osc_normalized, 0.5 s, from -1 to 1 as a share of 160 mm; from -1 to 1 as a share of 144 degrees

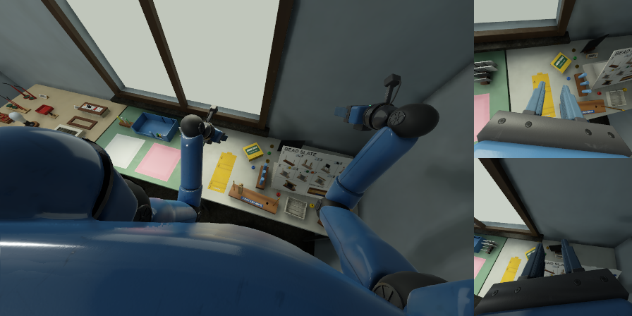R 604 -220 578, 75 25 -62, 32 -95 0, 34. L 509 219 392, 54 -19 -82, -33 -94 0, 32. Base. Camera 94 19 974, 48 14 -87, 29 -96 0

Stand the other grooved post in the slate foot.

[0.000, 0.000, 0.000, 0.000, 0.000, 0.000, 0.27, 0.000, 0.000, 0.000, 0.000, 0.000, 0.000, 0.33, 0.242, 0.033, -0.073]
